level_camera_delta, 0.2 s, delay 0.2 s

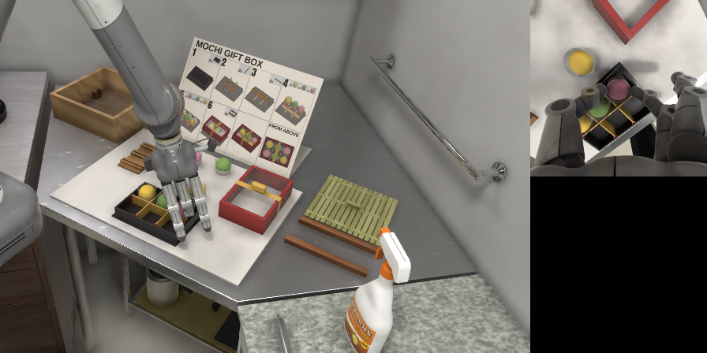R -98 780 865, 20 98 4, 32 -3 -95, 40, tips 0 -33 176, 30 95 176, 0 30 178, -30 108 170. Camera 845, 8 62 78, 99 -12 0

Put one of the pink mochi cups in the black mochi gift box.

R500500500500500500499t500498500i500500500m500500500r500500500
